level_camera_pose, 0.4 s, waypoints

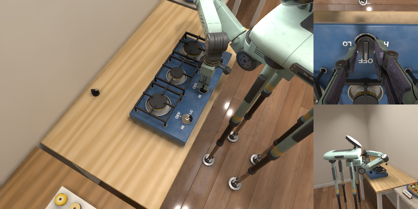R 215 863 612, 2 100 -1, -49 0 -87, 30. Base. Camera 983, 0 87 50, 100 0 0
R554716403502600499451500413030 B500500500

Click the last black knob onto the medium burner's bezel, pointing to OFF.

R554711403
